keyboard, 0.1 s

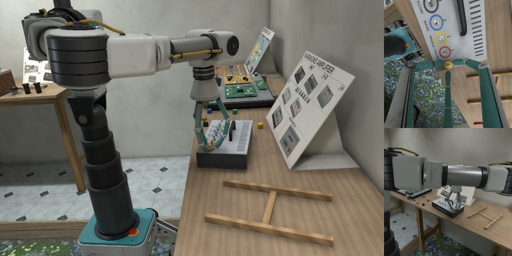R 16 395 809, 0 100 0, 51 0 -86, 31, tips 0 -22 200, 19 11 200, -19 11 199. Base. Camera 471, -3 38 92, 100 9 0

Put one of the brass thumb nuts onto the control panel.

> w1 q13
